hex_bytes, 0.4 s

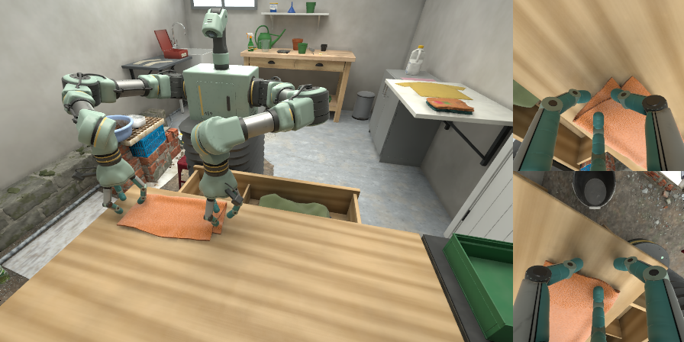R -394 488 539, 0 100 0, 24 0 97, 52, tips 0 -34 146, 30 17 147, -30 17 147. L -95 468 468, 0 100 0, -39 0 -92, 36, tips 0 29 146, 19 -11 146, -23 -13 146. Base. Camera 1358, 0 57 82, 100 -1 0

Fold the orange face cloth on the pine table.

7F88018078008008009E78008008008008008008107FD7EF7F87FD7D17FD80F7D27728008907F68737BE7F87877B57F7800800800
